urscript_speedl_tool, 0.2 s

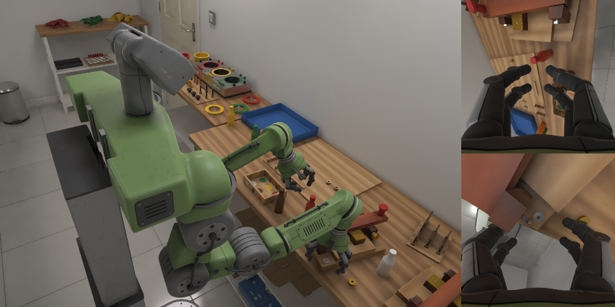R 348 904 654, 0 100 0, 87 0 -50, 85, tips 19 -53 147, 18 47 147, -18 47 146, -18 -47 147. L 280 760 869, 48 86 16, -82 50 -27, 23, tips 18 19 147, 18 -19 147, -18 -19 146, -18 19 147. Base. Camera 961, 2 59 80, 100 -4 0

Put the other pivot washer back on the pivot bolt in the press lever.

speedl(in_tool([0.006, 0.000, 0.008, 0.00, 0.00, 0.00]), a=5) # right
rq_move(119) # right
set_thumb([0.000, 0.026, 0.000]) # right
set_index([0.000, -0.037, -0.051]) # right
set_middle([0.000, -0.033, -0.047]) # right
set_ring([0.000, 0.037, -0.047]) # right
speedl(in_tool([0.000, 0.000, 0.000, 0.00, 0.00, 0.00]), a=5) # left
rq_move(210) # left
set_thumb([0.000, 0.000, 0.000]) # left
set_index([0.000, 0.000, 0.000]) # left
set_middle([0.000, 0.000, 0.000]) # left
set_ring([0.000, 0.000, 0.000]) # left
set_base([0.000, 0.000, 0.00])
